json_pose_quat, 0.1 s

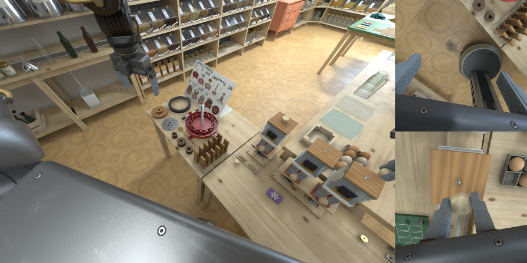R 489 -497 378, 0 0 -100, 97 -23 0, 28. L 471 361 508, 0 0 -100, 0 -100 0, 110. Base. Camera 120 24 832, 57 20 -80, 33 -94 0
{"right": {"position": [0.489, -0.497, 0.378], "rotation": [0.001, -0.786, -0.619, 0.002], "gripper": 0.028}, "left": {"position": [0.471, 0.361, 0.508], "rotation": [0.000, -1.000, 0.000, 0.000], "gripper": 0.110}, "base": [0.000, 0.000, 0.000]}

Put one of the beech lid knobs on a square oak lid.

{"right": {"position": [0.517, -0.450, 0.385], "rotation": [0.001, -0.775, -0.632, 0.002], "gripper": 0.020}, "left": {"position": [0.471, 0.361, 0.509]}}
